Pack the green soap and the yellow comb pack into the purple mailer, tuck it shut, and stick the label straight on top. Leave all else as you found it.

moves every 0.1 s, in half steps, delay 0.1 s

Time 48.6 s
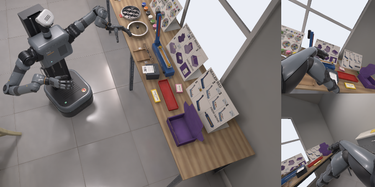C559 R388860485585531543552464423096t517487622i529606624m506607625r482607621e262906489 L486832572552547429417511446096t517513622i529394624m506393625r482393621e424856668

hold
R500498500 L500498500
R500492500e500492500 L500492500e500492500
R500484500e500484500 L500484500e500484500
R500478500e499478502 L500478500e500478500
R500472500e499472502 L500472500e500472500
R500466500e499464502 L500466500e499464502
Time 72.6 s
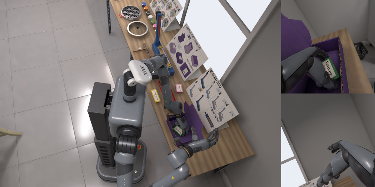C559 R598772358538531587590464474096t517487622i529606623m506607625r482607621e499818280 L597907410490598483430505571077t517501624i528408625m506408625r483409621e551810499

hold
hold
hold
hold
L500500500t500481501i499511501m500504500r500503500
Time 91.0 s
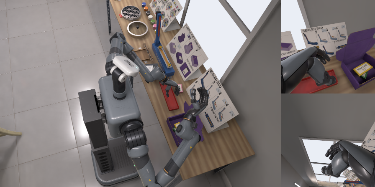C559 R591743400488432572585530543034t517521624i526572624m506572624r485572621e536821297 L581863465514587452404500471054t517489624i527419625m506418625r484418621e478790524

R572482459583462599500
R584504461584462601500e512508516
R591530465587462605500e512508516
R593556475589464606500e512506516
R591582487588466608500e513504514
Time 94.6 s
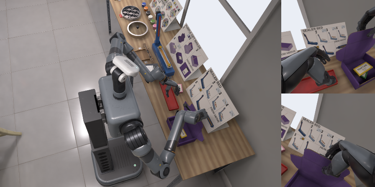C559 R617850416500597526594491532034t517521624i526572624m506572624r485572621e547831322 L581863465514587452404500471054t517489624i527419625m506418625r484418621e478790524

Rt500506500i500496500m500495500r500495500
Rr500495500
Rt500505500i500496500m500495500r500495500
Rt500504500i500496500m500495500r500495500
Rt500504500i500496500m500495500r500495500
Rt500504500i500496500m500495500r500494500
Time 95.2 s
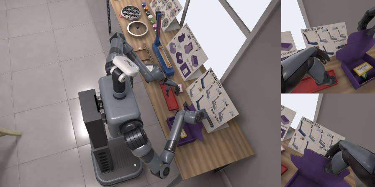C559 R617849416500597526594491532021t517529624i525567624m506565625r486565621e547831322 L581863465514587452404500471054t517489624i527419625m506418625r484418621e478790524

Rt500505500i500496500m500495500r501494500
Rt500505500i500496500m500495500r501494500
Rt500505500i500496500m500495500r501494500
Rt500505500i500496500m500495500r501494500
Rt500505500i500495500m500495500r500495500
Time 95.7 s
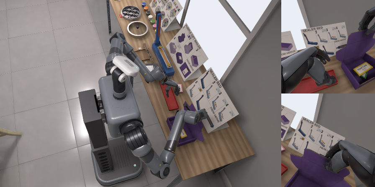C559 R617849416500597526594491532006t517536624i525560625m506557625r487556621e547831322 L581863465514587452404500471054t517489624i527419625m506418625r484418621e478790524

Rt500505500i500495500m500495500
Rt500500499i500495500m500499500r500499499
Ri500495500
Rt500507498i500499499m500497499r500498499
Rt501516496i500496498m500495498
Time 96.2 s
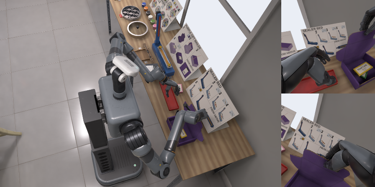C559 R617849416500597526594491533001t517537624i524554625m506554625r487554621e547831322 L581863465514587452404500471054t517489624i527419625m506418625r484418621e478790524

Rt502522493i499493496m500493497r500498499
Rt503522492i499490496r500496498
Rm500492496
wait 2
Re512488490
Re527472476
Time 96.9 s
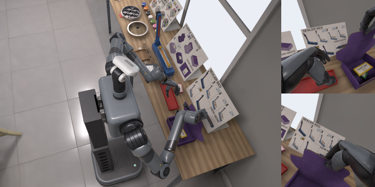C559 R617849416500597526594491533000t517540624i524554624m506554625r487554621e548830321 L581863465514587452404500471054t517489624i527419625m506418625r484418621e478790524

Re534462470
Re534456470
R498500499501502498500e528458472
R495502497505502487500e498484474
R488502496510500473500
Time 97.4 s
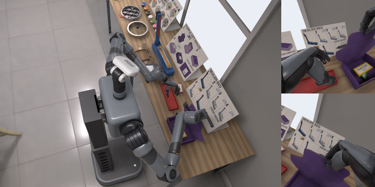C559 R617849416503596526594489532000t517540624i524554624m506554625r487554621e554821313 L581863465514587452404500471054t517489624i527419625m506418625r484418621e478790524

R482504495511500467500
R482504495512500465500
R485506494512500465500
R485506494513500466500
R485508494513500466500e431532497
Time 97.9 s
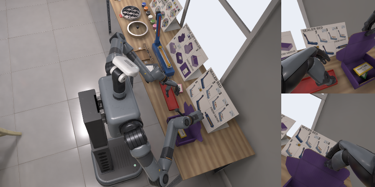C559 R614850415531588536586458530000t517540624i524555625m506554625r487553621e538829309 L581863464514587452404500471054t517489624i527419625m506418625r484418621e478790524

R485508494512502465500e426534504
R485512494512502465500e417538515
R483514493512502465500t503519492i499487494m500491495r500497499e422532515
R483518493512500465500e439520508
R483524493511500467500e471504496
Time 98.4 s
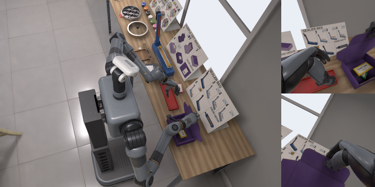C559 R610851414555571544570432524000t517541624i524557625m506554625r487554621e522836310 L581863465514587452404500471054t517489624i527419625m506418625r484418621e478790524

R483532493511500467500e503490486
R485540494512500468500t502517494i499485494m500489495
R489548494511500472500
R493550496507498479500t501517493i499487495m500491496
R500536500504498488500
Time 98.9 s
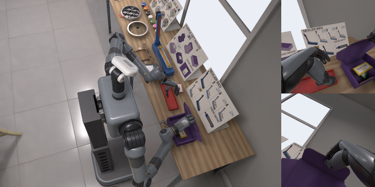C559 R605855412574546550544412515000t518543623i524557625m506556626r487555622e523834307 L580862464515587452404500471054t517489624i527419625m506418625r484418621e478790524

Rt502520492i499491497
hold
hold
R498512499501502503500t502516494i499494498m500493497r500496498
R496518498501504503500t501505498i500498499m500498499r500499500
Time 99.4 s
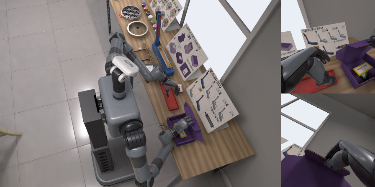C559 R605859412576540551539409514000t517541624i524555624m506555626r487555622e525834308 L581862464515587452404500471054t517489624i527419625m506418625r484418621e478790524

R496524498t500499500i500501500m500501500r500501500
R496524498499502502500t500499500
R496524498t500499500i500502500m500501500r500501499
R498526499t500499500i500503500m500501500r500501499
R500526500t500494499i501506500m500504499r500505499
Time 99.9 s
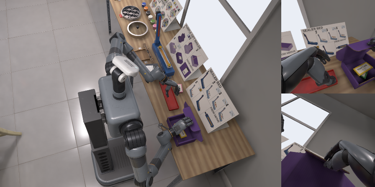C559 R603863411577540550539409513005t516537624i524558625m506560626r486560622e524835309 L581862464515587452404500471054t517489624i527419625m506418625r484418621e478790524

R500526500t501488499i501511500m500509498r499510499
R503528499t501482498i501515500m500512497r499515499
R504528500t500488500i501510500m500511497r499511498
R504528500t500494500i500504500m500506497
R504526500m500501498r500500498
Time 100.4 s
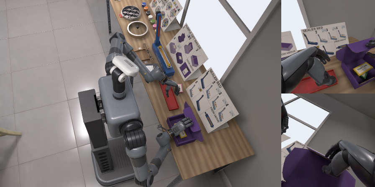C559 R602869411577540550539409513038t517521623i526573625m506578624r485578621e525836311 L581863465515587452404500471054t517489624i527419625m506418625r484418621e478790524

Rm500498499r500497499
Rm500496500
Ri500499500m500494500r500495500
Rm500493501r501494500
Rm500493500r501493500
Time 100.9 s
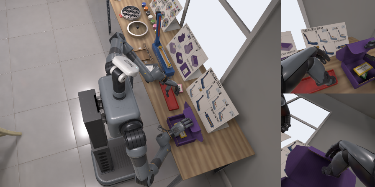C559 R603871412577540550539409513037t517521623i526572625m506578623r485579620e525836312 L581863465515587452404500471054t517489624i527419625m506418625r484418621e478790524

Rm500492500r501492500
Rr501492500
Rm500493500r501492500
R503506499
hold
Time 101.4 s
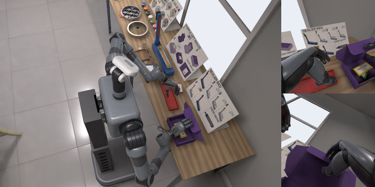C559 R603871411577540550539409513034t517521623i526572625m506571624r485572621e525836312 L581863464515587452404500471054t517489624i527419625m506418625r484418621e478790524

R503506499
Rm500499500
hold
R503502499 L502500501t500498500i500502500m500502500r500502500
R502482483497500510500m500500499r500497499 L518494500500506500500t500495500i500505500m500505500r501507500
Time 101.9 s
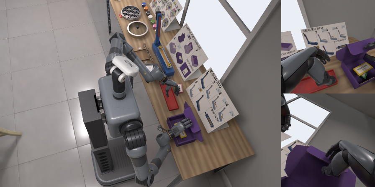C559 R603871411577540550539409513033t517521623i526572625m506570625r485571621e525836312 L581863465515587452404500471054t517489624i527419625m506418625r484418621e478790524

R502456462494500520500m500501499 L539484498498512499500t500495500m500505500r500505500
R502454458495496527500r500499500e467470442 L551478498496516500500t500495500i500505500m500505500r500505500
R504470466495492531500m500502500e473472454 L552478496496518500500t500496500i500505500m500505500r500505500
R507480470492492532500m500502501r500501500e479474464 L551476498496516500500t500496500i500505500m500505500
R506482472492492532500 L550476499496516500500t500496500m500503500
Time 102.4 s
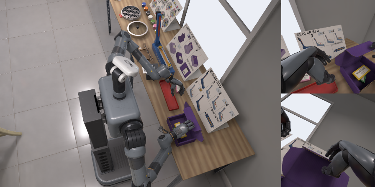C559 R603863403563559550558421520034t517521623i526572625m506571624r485570621e519828299 L592858464508585448401500484040t517482624i526426625m506426625r485426621e491784524

R505484473492492532500r500501500 L550478499498518499500t500498500m500501500e567444493
R505482473492492532500 L550478499498518499500t500492498i500505499m500503499e575434488
R505484478495494527500e514470474 L539482498497514501500t500499500i500499500m500501500
R505492482497496519500 L529488497497508501500i500499500
R503494486497496514500 L519496485496508500500m500499501e554444475
